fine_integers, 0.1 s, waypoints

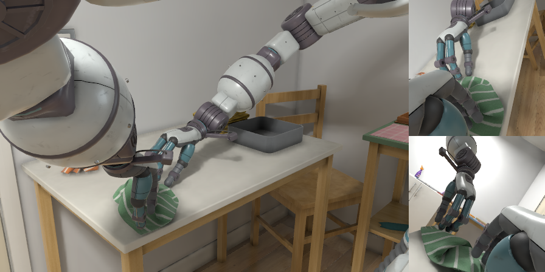R 538 133 40, 1 60 -80, 0 80 60, 36, tips 21 30 153, 30 86 154, 6 86 155. L 436 289 38, 3 -3 -100, -57 82 -5, 32, tips 21 -32 153, 30 -84 155, 6 -84 154. Camera -117 753 439, 61 -73 -30, -77 -64 0
53787,13284,3977,105,29726,9944,3571,2116,3021,15297,2967,8645,15432,581,8620,15472,43565,28905,3807,-9380,29742,-672,3239,2115,-3161,15313,3006,-8445,15459,589,-8434,15438

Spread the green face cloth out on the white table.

53709,13333,3901,127,29723,9915,3603,2112,2991,15303,2964,8662,15436,600,8642,15377,43555,28849,3739,-9331,29748,-706,3263,2091,-3089,15315,3009,-8436,15461,586,-8425,15441
